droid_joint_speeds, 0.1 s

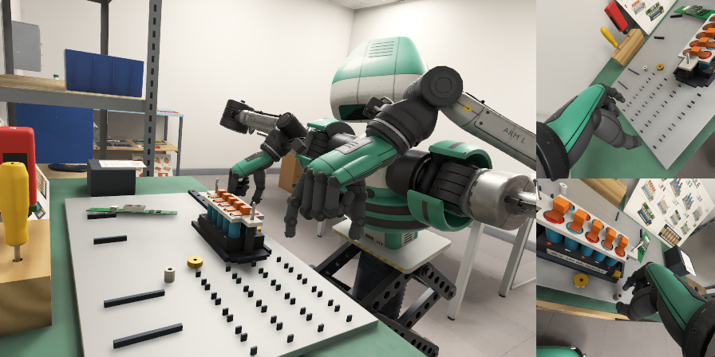R joints 123 47 -89 139 71 -100 103, 427 -99 46, -1 -1 -100, 97 -25 -1, 14, tips 15 26 124, 15 67 125, 6 44 74, -10 40 66, -21 39 60. L joints 129 78 -83 117 93 -78 21, 511 270 146, 1 1 -100, -94 34 0, 53, tips 16 -1 125, 15 -93 125, 6 -43 74, -10 -41 66, -22 -39 59. Torso joints 122. Base. Camera 821 587 313, -54 -81 -24, -84 52 13

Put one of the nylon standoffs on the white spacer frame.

[-0.08, -0.02, -0.07, 0.02, -0.13, 0.03, 0.06, 0.85, 0.000, 0.000, 0.000, 0.000, 0.000, 0.000, 0.000, 0.000, 0.000, 0.000, 0.000, 0.000, 0.000, 0.000, 0.000, 0.00, 0.00, 0.00, 0.00, 0.00, 0.00, 0.00, 0.44, 0.000, 0.000, 0.000, 0.000, 0.000, 0.000, 0.000, 0.000, 0.000, 0.000, 0.000, 0.000, 0.000, 0.000, 0.000, 0.000, 0.000, 0.000, 0.00]
